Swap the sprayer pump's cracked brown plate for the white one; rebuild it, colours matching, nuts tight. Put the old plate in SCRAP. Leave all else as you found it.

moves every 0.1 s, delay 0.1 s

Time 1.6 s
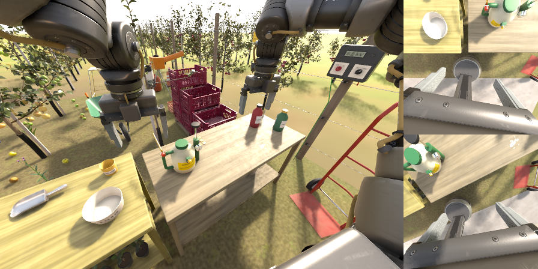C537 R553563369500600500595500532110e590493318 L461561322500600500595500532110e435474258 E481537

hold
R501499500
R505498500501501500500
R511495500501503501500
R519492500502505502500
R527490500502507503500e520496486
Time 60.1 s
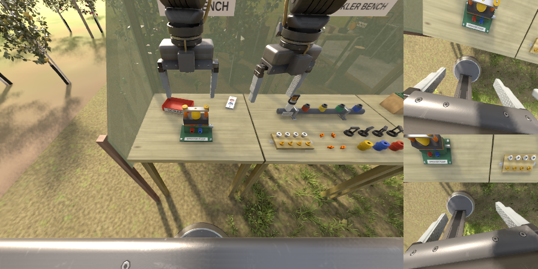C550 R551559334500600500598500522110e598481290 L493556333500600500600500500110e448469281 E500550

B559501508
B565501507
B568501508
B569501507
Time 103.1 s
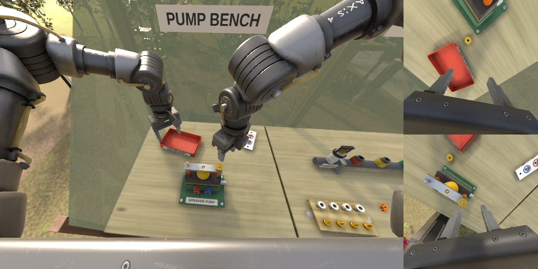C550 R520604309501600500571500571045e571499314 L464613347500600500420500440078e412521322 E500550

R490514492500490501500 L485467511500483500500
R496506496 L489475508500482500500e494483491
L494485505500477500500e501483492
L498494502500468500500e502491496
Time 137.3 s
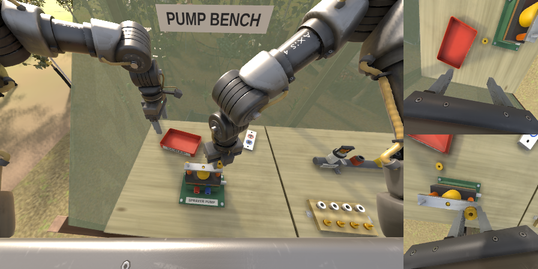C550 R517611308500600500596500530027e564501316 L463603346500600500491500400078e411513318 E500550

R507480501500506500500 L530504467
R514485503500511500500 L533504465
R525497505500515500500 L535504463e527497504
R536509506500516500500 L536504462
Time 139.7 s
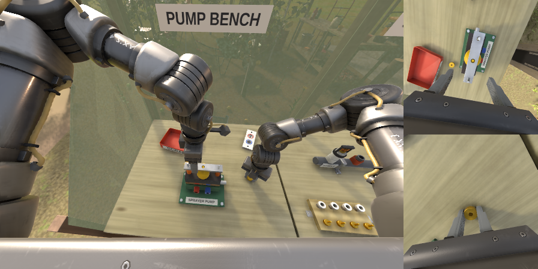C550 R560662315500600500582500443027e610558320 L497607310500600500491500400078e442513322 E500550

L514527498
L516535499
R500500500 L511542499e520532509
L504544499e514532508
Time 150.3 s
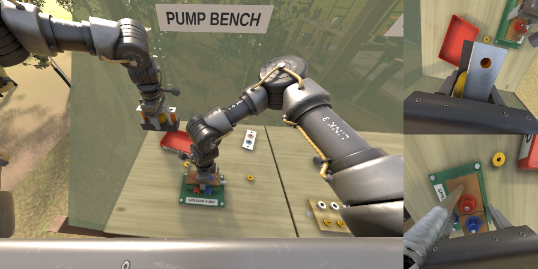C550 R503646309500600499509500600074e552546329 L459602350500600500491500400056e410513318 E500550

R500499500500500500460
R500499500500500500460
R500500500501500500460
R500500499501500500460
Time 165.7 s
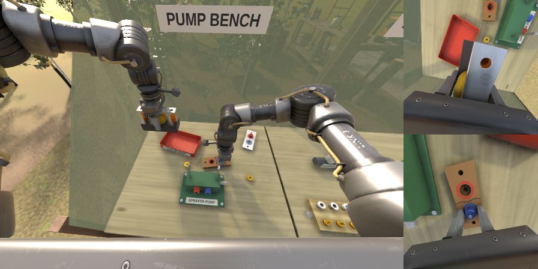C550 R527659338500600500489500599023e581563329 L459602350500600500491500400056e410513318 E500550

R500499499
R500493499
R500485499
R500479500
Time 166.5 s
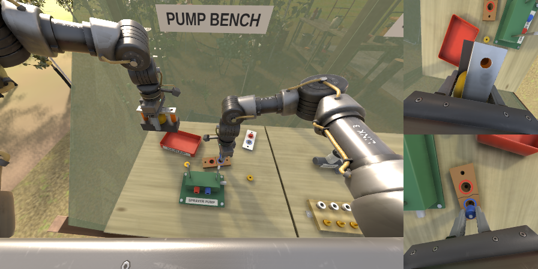C550 R528647339500600500483500598022e584553329 L459601350500600500491500400056e410512318 E500550

R529490520500482500500
R532495521500483500500
R533495522500482500500
R532496522500482500500
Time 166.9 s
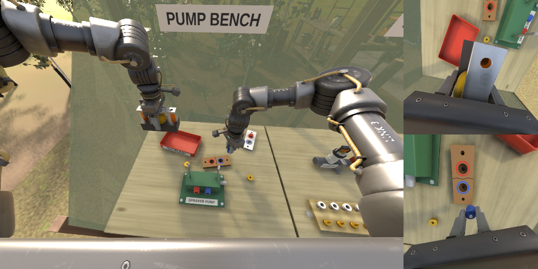C550 R538645346500600500461500592022e590550328 L459602350500600500491500400056e409513318 E500550

R532498522501482500500
R533500522501482500500
R533501522500482500500
R533503522500482500500
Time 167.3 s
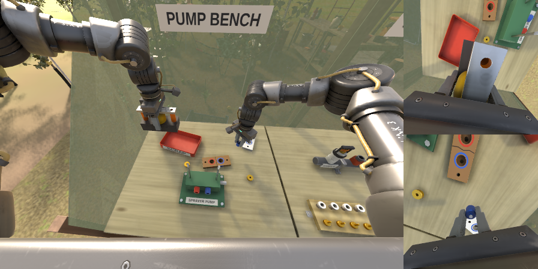C550 R553644357499600500436500577022e599548325 L459602350500600500491500400056e410513318 E500550

R532505522501482500500e507497497
R531509521501482500500e505499498
R527512519500482500500
R520515514500481500500
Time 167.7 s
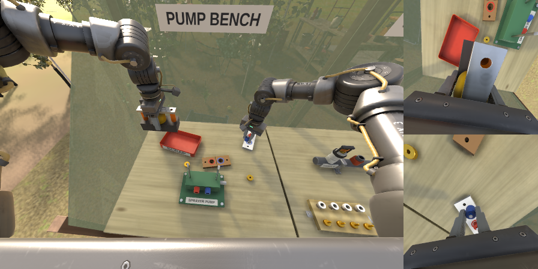C550 R566646366499600500419499558022e601547324 L459601350500600500491500400056e410513318 E500550

R512515508501482500500
R505511502501489500500
hold
hold
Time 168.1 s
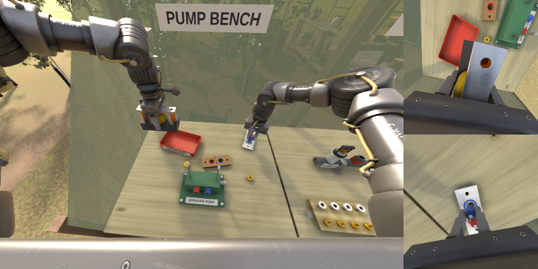C550 R571652369499600500409499541022e600549324 L459601350500600500491500400056e409513318 E500550

R500499499500500500500
R500499500
hold
hold
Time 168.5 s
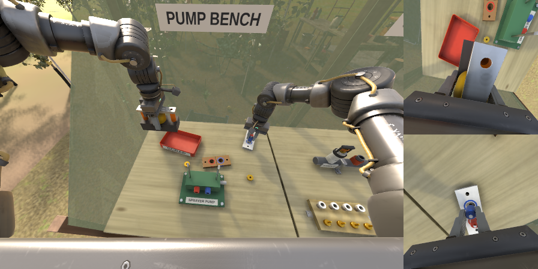C550 R571652369499600500409499541022e600550324 L459601350500600500491500400056e410513318 E500550

hold
hold
hold
R500499499
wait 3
R500506499500500499500
R500511498
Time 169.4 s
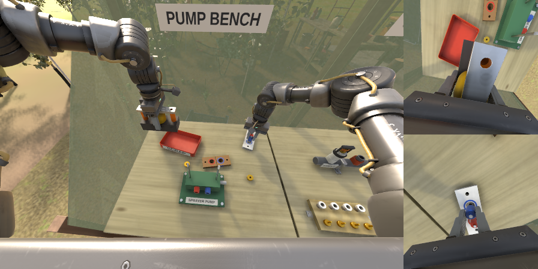C550 R571651369499600500409499541022e600550324 L459601350500600500491500400056e410513318 E500550

R500512498
R501510500
R500508500500500500500
R500507499
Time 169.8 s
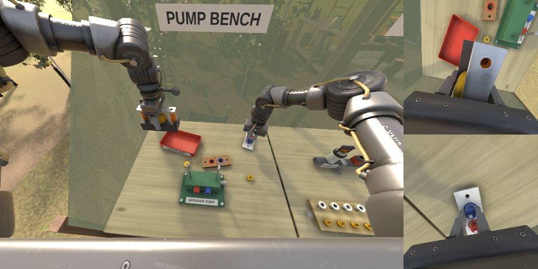C550 R571656368500600500409500541022e599553325 L459601350500600500491500400056e410513318 E500550

R500504499
hold
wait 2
R500500499500500500540
R500500499500500500540
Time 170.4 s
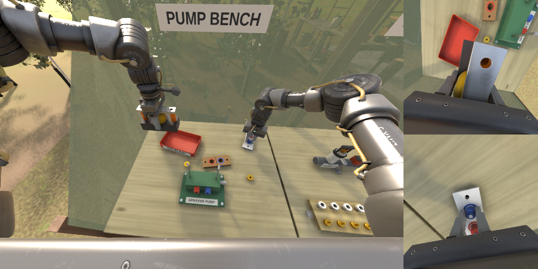C550 R571658368500600500409500541022e599554325 L459601350500600500491500400056e410513318 E500550

R500500499500500500540
R500500500500500500540
R500500500500500500529
hold
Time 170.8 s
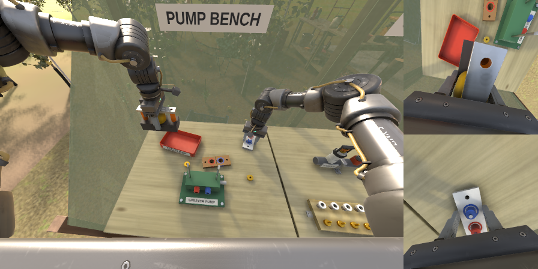C550 R571658368500600500409500541062e599554325 L459601350500600500491500400056e410513318 E500550

hold
hold
R501497502
R504494508
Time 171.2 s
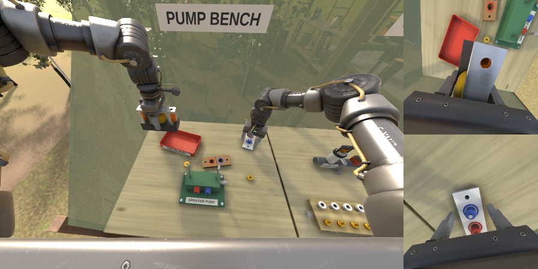C550 R571658368500600500409500541073e599554325 L459601350500600500491500400056e410513318 E500550

R506492512
R506492513
R504494510
hold
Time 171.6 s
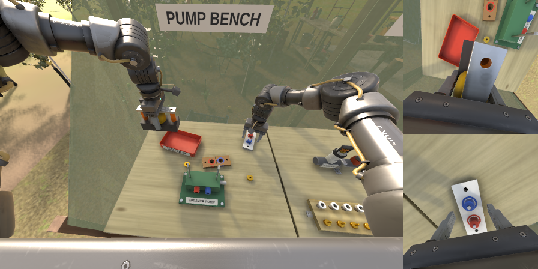C550 R573655373500600500409500541073e596553326 L459601350500600500491500400056e410513318 E500550

R501499501
hold
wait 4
R501508500
R501516501500499500500
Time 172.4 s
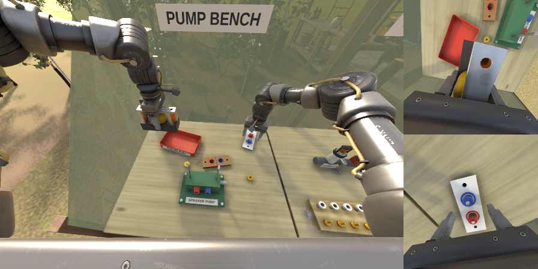C550 R573655374500600500409500541073e596554326 L459601350500600500491500400056e410513318 E500550

R501518501
R500513500
R500507499
hold
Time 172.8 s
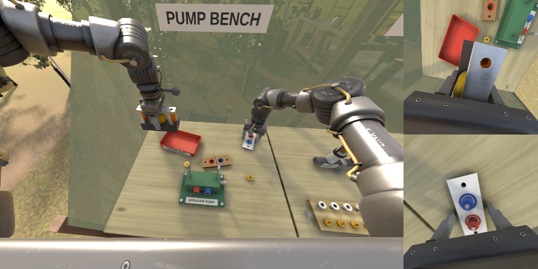C550 R573661374500600500408500540073e594558326 L459601350500600500491500400056e409513318 E500550

hold
R500500500500500500460
R500500500500500500460
R500500500500500500460
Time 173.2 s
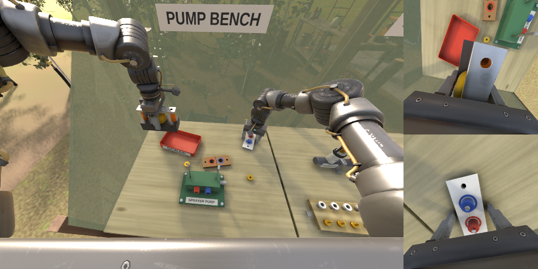C550 R573662374500600500408500540073e594558326 L459601350500600500491500400056e410513318 E500550

R500499500500500500460
R500499499500500500460
R500499499500500500490
R500498499500500500490
R500491499500499500490
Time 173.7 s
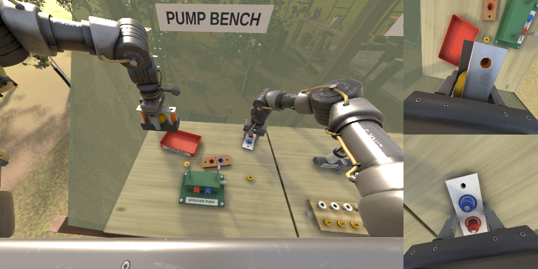C550 R573662374500600500408500540056e594558326 L459601350500600500491500400056e409513318 E500550

R498482498500496500500
R493473493500490500500
R487468487500484500500
R482466483500482500500
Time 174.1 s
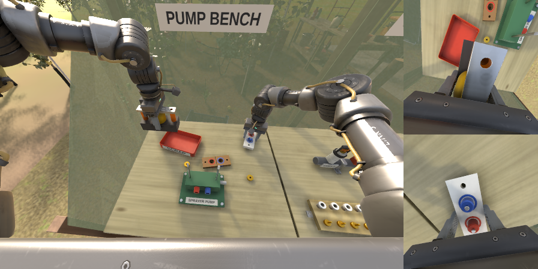C550 R571654372500600500405500531056e596550325 L459601350500600500491500400056e409513318 E500550

R480467481500482500500
R479469480500481500500
R478470479500481500500
R477471478499481500500
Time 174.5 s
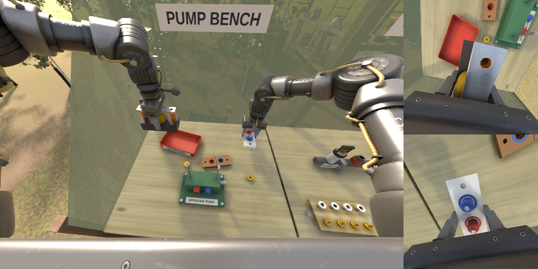C550 R563641365500600501400500505056e598539324 L459601350500600500491500400056e410513318 E500550

R476471478499481500500
R476473478499482500500
R476474477500482500500
R475475477500482500500
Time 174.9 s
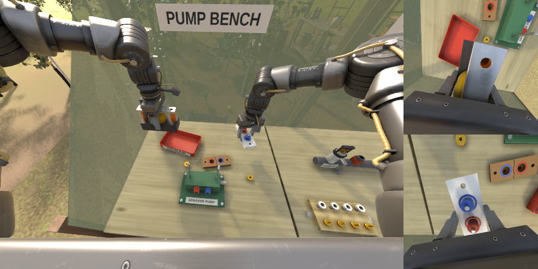C550 R554630356501600500402501478056e596530323 L459601350500600500491500400056e410513318 E500550

R474476476500481500500
R474477476499481500500
R474477475499482500500
R473479475500482500500
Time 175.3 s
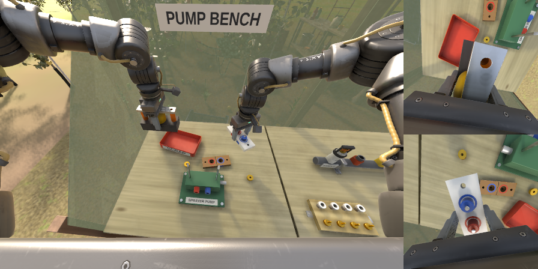C550 R543621347501600500412501453056e591522322 L459601350500600500491500400056e410513318 E500550

R472480474500481500500e482480498
R473482474499482500500e481481498
R472482474499482500500e480482497
R472484474500481500500e479485497
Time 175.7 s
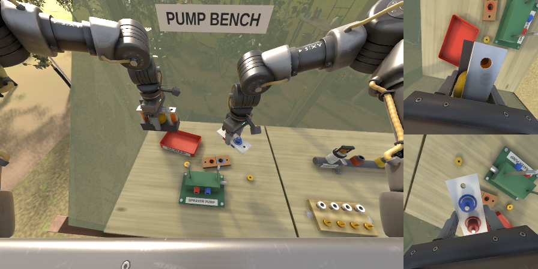C550 R533614337501600500425501434056e585517322 L459602350500600500491500400056e410513318 E500550

R471485473500481501500e477486497
R470488472500482501500
R470490472500482500500
R470493471500481500500
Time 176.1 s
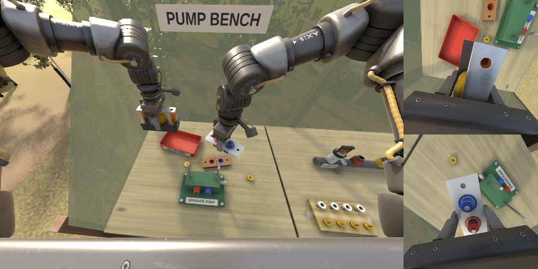C550 R519608325500600501448501415056e573510320 L459602350500600500491500400056e410513318 E500550

R470496472500482500500
R470501472499482500500
R472505474499481500500
R479511480500481500500
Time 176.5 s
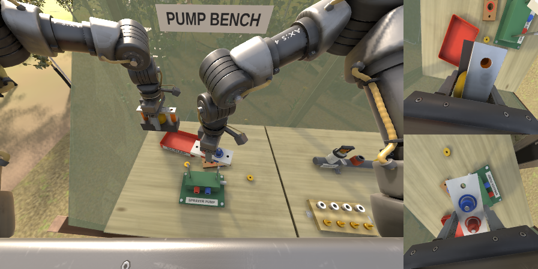C550 R507607314501600500472500404056e560509320 L459602350500600500491500400056e410513318 E500550

R487513487500483501500
R494509494500489501500
hold
hold
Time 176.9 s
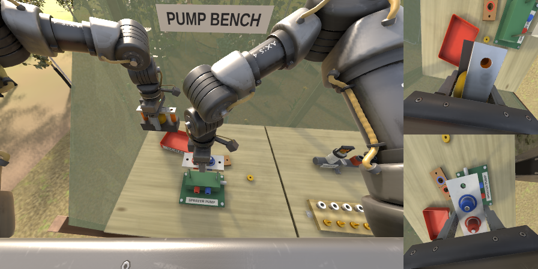C550 R502612309500600500492500400056e555512321 L459602350500600500491500400056e410513318 E500550

R501499499
hold
hold
hold
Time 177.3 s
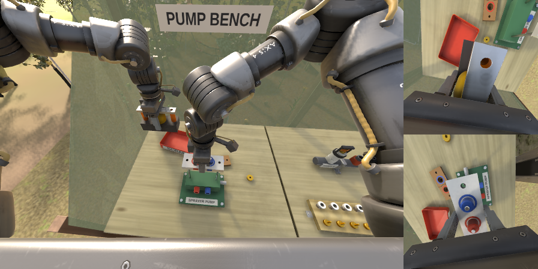C550 R502612309500600500492500400056e555512321 L459602350500600500491500400056e410513318 E500550

R501502498
R501504497
R501505497
R500504499
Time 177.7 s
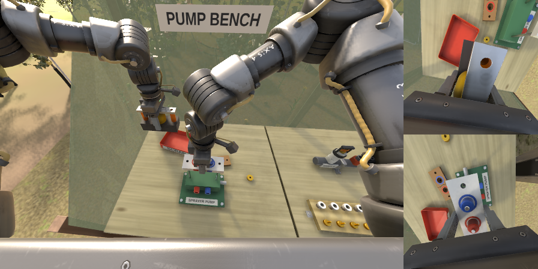C550 R502613309500600500492500400056e554513321 L459602350500600500491500400056e410513318 E500550

R500504499499500499500
R500504500
R501503500500500500500
hold
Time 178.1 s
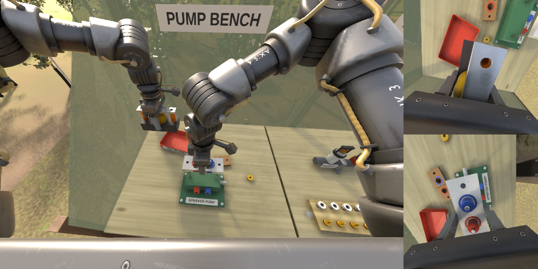C550 R502615309500600500492500400056e554515322 L459602350500600500491500400056e410513318 E500550

hold
R500499499
hold
R500501499
R500505499e496500499
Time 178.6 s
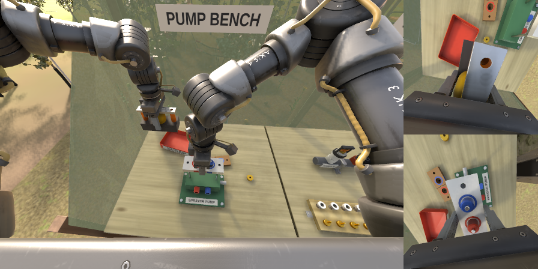C550 R502615309500600500492500400056e554515322 L459602350500600500491500400056e410513318 E500550

R500507499e497503501
R500507499e498505502
R500506499
R500506499
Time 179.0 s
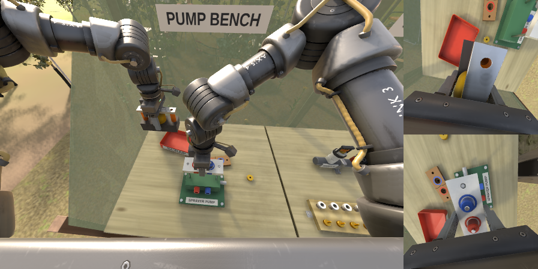C550 R502618309500600500492500400056e553517323 L459602350500600500491500400056e410513318 E500550

R500504499
R500502499
hold
hold
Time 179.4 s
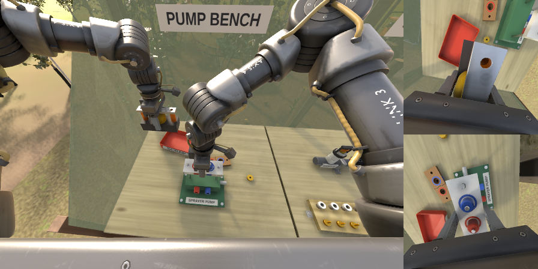C550 R502620309500600500492500400056e552518323 L459602350500600500491500400056e410513318 E500550

R500507499
R500516499
R500525499
R501530500
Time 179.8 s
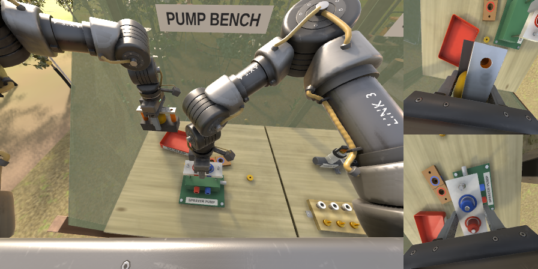C550 R502626309500600500492500400056e551523324 L459602350500600500491500400056e410513318 E500550

R500532500
R501531499
R501530499
R500527499
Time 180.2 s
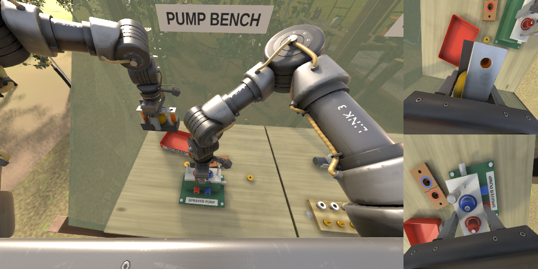C550 R502639309500600500492500400056e548534327 L459602350500600500491500400056e410513318 E500550

R500521499e493516501
R500514499
hold
R501501499
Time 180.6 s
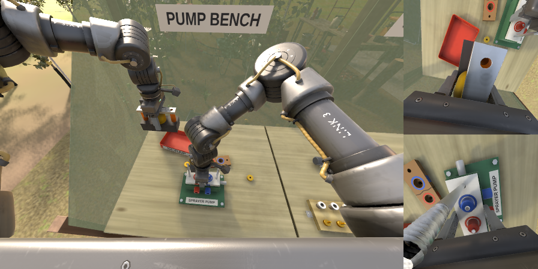C550 R502646309500600500492500400056e547539328 L459602350500600500491500400056e410513318 E500550

hold
hold
R500501500500500500516
hold
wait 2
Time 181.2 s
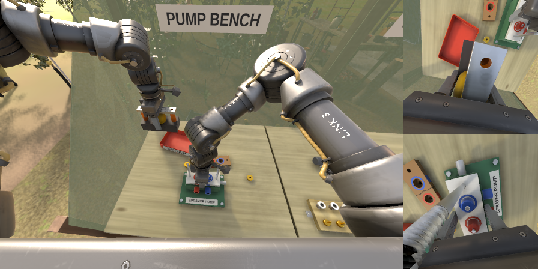C550 R502646309500600500492500400072e547540328 L459602350500600500491500400056e410513318 E500550

R500495499
R500486499
R501475499
R501465499
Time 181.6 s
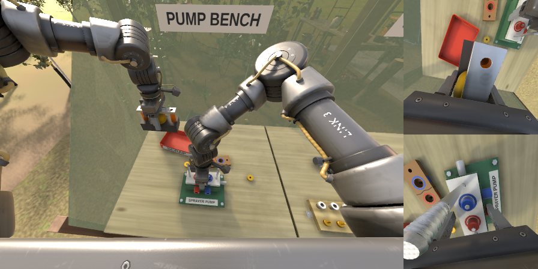C550 R502644309500600500492500400072e547538327 L459602350500600500491500400056e410513318 E500550

R500458500
R500455500
R500455499
R500454499e510461487
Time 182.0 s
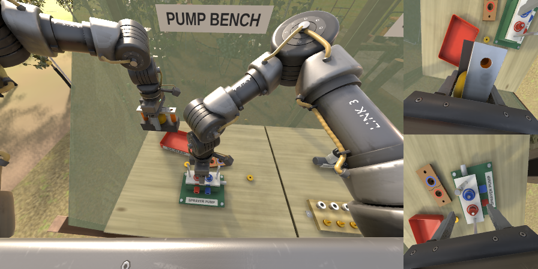C550 R502626309500600500492500400072e552521324 L459602350500600500491500400056e410513318 E500550

R503456500500497500474
R509459501500491500500
R520467502499486500500
R534479503499484500500
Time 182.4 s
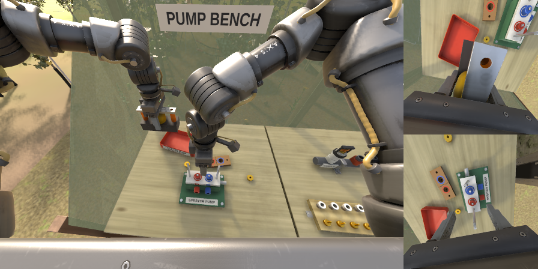C550 R505608309500600500500500400063e560507319 L459602350500600500491500400056e410513318 E500550

R544492505500484500500 L504498497
R550506505500484500500e544501498 L511498491
R550518505500484499500 L520497482
R547527505500484499500 L528497473
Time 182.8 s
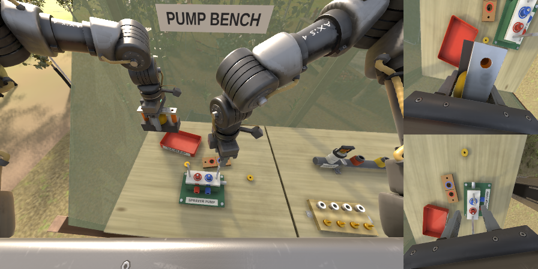C550 R523606311500600500523500403046e578507318 L461602348500600500491500400056e411512318 E500550

R543534504500484500500 L535497467e520494503
R539538504500484500500 L539498464e526494503
R536541504500484500500 L541499462e530495504
R533543503500484500500 L542499461e534496504
